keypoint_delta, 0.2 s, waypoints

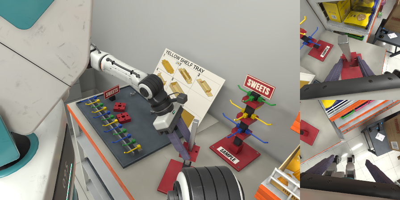R 72 487 143, 0 100 0, -1 0 -100, 128. L 154 582 536, 53 82 -23, -40 0 -92, 58. Base. Camera 763, 2 58 82, 100 -4 0

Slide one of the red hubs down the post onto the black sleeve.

R501500501498500499499500499 L500550500492500482508500518 B500500500
